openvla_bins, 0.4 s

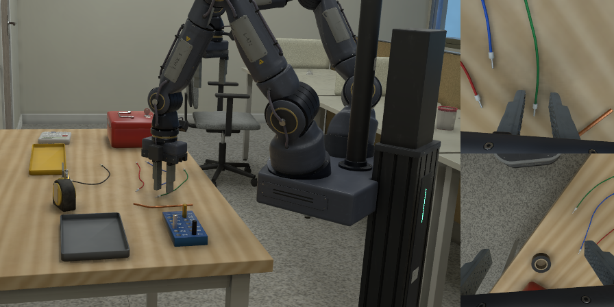R -59 -213 1883, -5 97 24, -58 17 -80, 110. L -170 84 1615, -4 97 24, 85 17 -51, 28. Camera 1309, 5 -97 -24

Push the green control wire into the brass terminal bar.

128 128 128 128 128 128 255 125 134 127 138 130 122 34
